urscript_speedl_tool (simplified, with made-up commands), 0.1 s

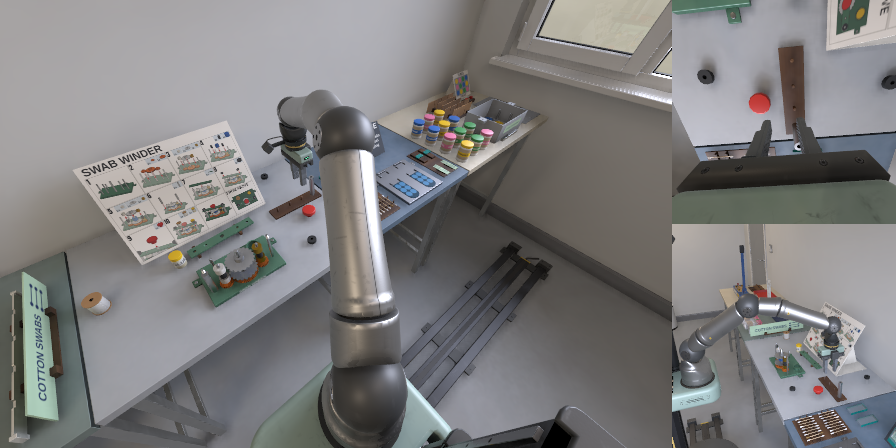R -121 550 718, 0 100 0, -63 0 77, 35. Base. Camera 675, 0 73 68, 100 0 0

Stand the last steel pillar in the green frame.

speedl(in_tool([-0.180, 0.064, 0.006, 0.00, 0.00, 0.00]), a=5)
rq_move(173)
set_base([0.000, 0.000, 0.00])
